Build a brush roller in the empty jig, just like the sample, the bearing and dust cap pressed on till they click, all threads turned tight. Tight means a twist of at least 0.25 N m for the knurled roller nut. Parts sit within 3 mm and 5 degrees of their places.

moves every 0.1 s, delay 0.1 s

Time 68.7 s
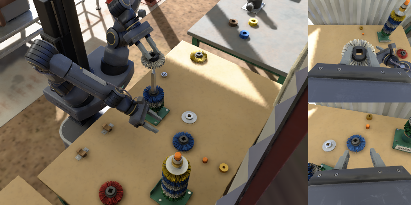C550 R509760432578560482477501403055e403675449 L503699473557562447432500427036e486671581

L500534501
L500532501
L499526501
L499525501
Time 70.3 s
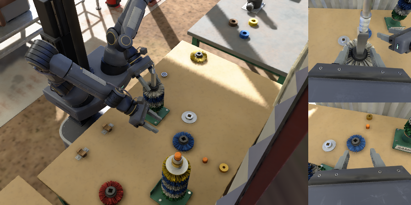C550 R509760432578560482477501403055e403675449 L504743473557562447432500427055e495674571

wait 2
R507504501499501500500 L495494506
R517511501499503499500 L490488512
R529518501499506499500 L489485521500501500500
R538523501500508498500 L492486529500502500500
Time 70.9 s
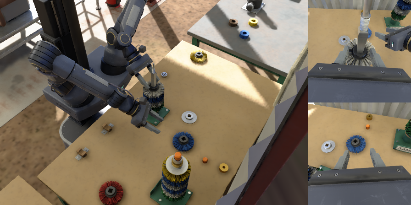C550 R512763432578560480476500403055e407676448 L502741476558562447432500427055e492673574

R542525502499508498500e549525486 L504493537500505500500
R539525501499508498500e546527489 L516502539500507500500
R530519502499506498500e536521495 L528514533500508500500
R521513501500504499500 L535523525500509500500
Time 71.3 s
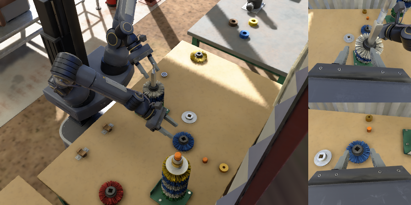C550 R528773432576558472465500406055e426685443 L504738489554562443427500431055e474670594

R510506500500502499500 L538529515500510501500
L538531508500509501500
L535531503500508500500
L530528501500507500500
